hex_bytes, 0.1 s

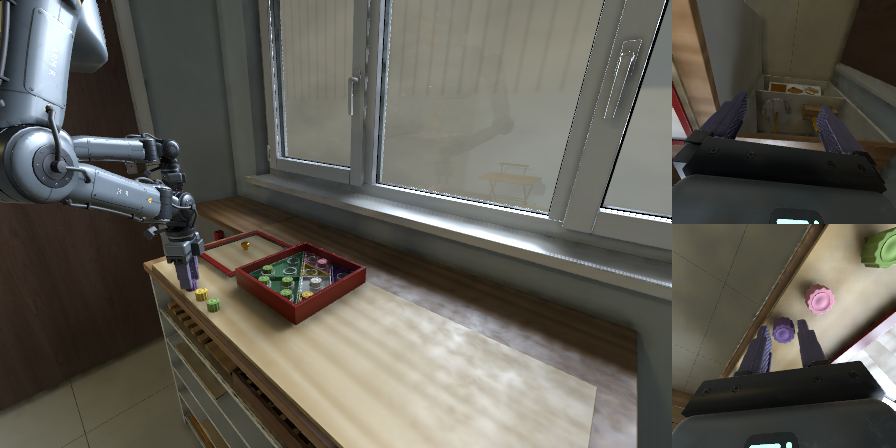R -395 427 717, 0 100 0, -3 0 100, 37. L -624 336 1138, 0 100 0, -67 0 74, 94. Base. Camera 1206, 0 35 94, 100 -1 0

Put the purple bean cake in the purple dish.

8008008008008008009FF800800800800800800000800800800
